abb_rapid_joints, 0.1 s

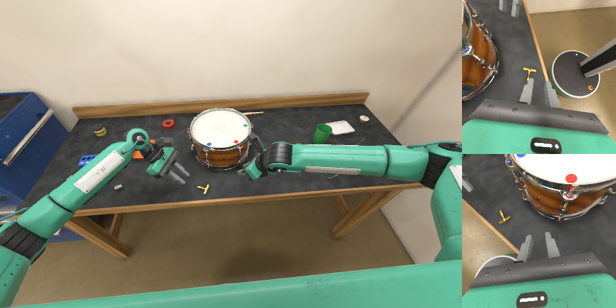R joints 68 45 -95 111 -133 44 -147, 572 -95 894, 40 44 -80, 74 -67 0, 27. L joints 41 37 -49 92 -89 84 -73, 549 132 903, -24 -60 -76, -92 38 -1, 24. Torso joints 710. Camera 134 -8 1498, 65 -6 -75, -9 -100 0
T_ROB_R: MoveAbsJ [67.6,44.7,-95.2,111.5,-132.6,43.9,-147.4], vmax, fine, tool0;
T_ROB_R: g_MoveTo 27.1;
T_ROB_L: MoveAbsJ [41.2,36.7,-48.5,92.3,-88.9,84.3,-73.5], vmax, fine, tool0;
T_ROB_L: g_MoveTo 23.9;
Set_torso [709.7];

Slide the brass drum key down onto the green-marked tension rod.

T_ROB_R: MoveAbsJ [68.1,40.3,-95.9,109.5,-131.0,43.6,-150.2], vmax, fine, tool0;
T_ROB_L: MoveAbsJ [40.3,42.8,-45.9,95.7,-84.8,86.4,-75.0], vmax, fine, tool0;
